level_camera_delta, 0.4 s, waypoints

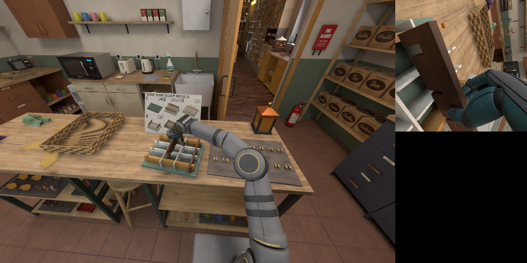R -127 512 573, 17 88 45, -96 5 27, 8, tips 14 30 103, 19 50 104, 4 51 102. Base. Head 5 39. Camera 646, 0 63 78, 100 0 0

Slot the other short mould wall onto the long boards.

R497501500500500500492t500510497i499495499m500496498 B499597499 E499500
